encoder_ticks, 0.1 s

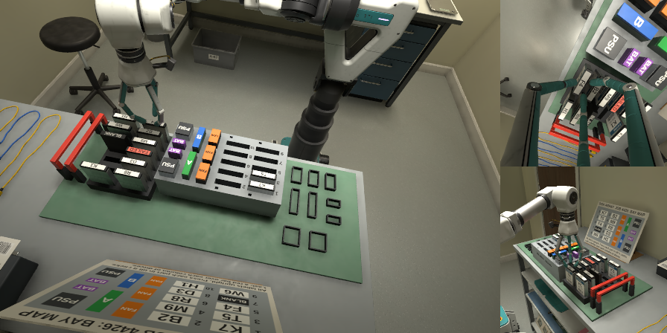R joints 129 99 -113 119 91 -103 22, 384 -561 958, 0 0 -100, 100 -2 0, 30, tips 0 -22 200, 18 10 199, -19 11 199. Torso joints 312. Base. Camera 870 -250 1538, -56 -1 -83, -16 98 10
3519,3171,759,3397,3081,878,2300,30,0,-22,200,18,10,199,-19,11,199,312,0,0,2048

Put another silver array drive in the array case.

3505,3174,747,3399,3069,901,2298,30,0,-22,200,18,11,199,-18,11,199,312,0,0,2048
